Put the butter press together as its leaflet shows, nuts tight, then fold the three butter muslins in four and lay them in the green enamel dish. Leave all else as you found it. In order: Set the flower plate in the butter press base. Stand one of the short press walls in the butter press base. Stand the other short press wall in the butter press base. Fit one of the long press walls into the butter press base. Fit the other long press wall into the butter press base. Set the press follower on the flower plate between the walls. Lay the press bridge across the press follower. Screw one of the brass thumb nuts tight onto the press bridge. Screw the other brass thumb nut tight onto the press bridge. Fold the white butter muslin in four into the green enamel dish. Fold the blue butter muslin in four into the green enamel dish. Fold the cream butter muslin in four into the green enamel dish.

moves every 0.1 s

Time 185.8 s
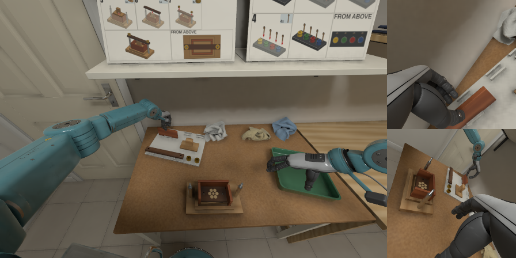C543 R580605303500600500418500558096t515488623i521606624m504606625e633551227 L459629394501600500476500403024t515473624i521434625m504434625e420563309 E511543

L500504500
L500508500
L500512501
L499514501500501501500
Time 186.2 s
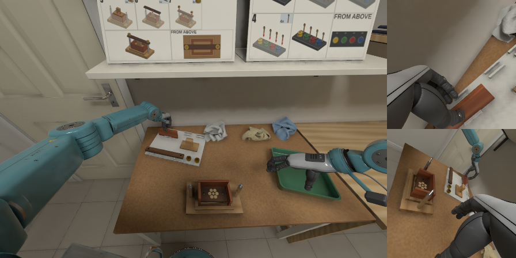C543 R580605303500600500418500558096t515488623i521606624m504606625e633551227 L459633394500600500475500403024t515473624i521434625m504434625e421564308 E511543

L499513500
L500509500
hold
L500501500
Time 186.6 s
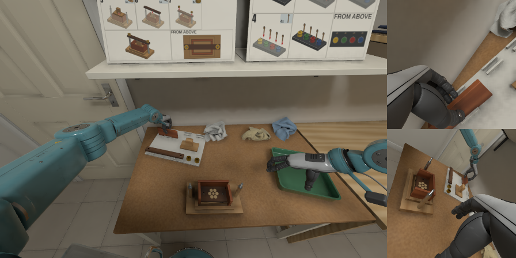C543 R580605303500600500418500558096t515488623i521606624m504606625e633551227 L459636394500600499475499403024t515473624i521434625m504434625e424566308 E511543

L500500500501500500500
hold
hold
Lt500492500i500505500m500506500
